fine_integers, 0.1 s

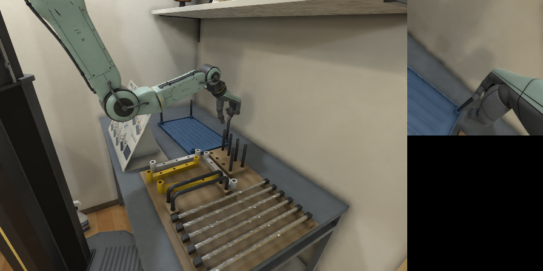R 600 305 150, 6 5 -100, 86 51 8, 12, tips 19 34 149, 21 77 150, 8 52 90, -14 49 80. Base. Camera 365 -568 524, 13 88 -46, 99 -12 5
60011,30519,14997,15384,27033,1105,1187,1937,3379,14868,2054,7726,14982,813,5227,8969,-1384,4862,7961,0,0,0

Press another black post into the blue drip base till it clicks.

59703,30380,12939,15464,27199,463,1521,1904,3344,14870,1958,8405,15073,806,5236,8897,-1382,4862,7972,16,0,2
